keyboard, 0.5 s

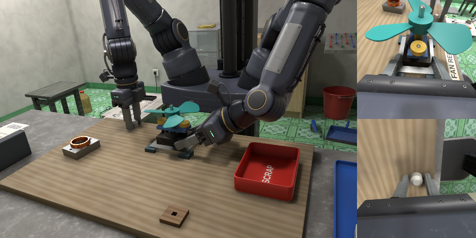R -172 354 814, 0 100 0, 44 0 90, 36. L -10 340 658, -78 49 39, 44 0 90, 67. Base. Camera 386, -4 40 92, 100 9 0

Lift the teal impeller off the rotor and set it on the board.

R> d10 r56 s11 q2 z3
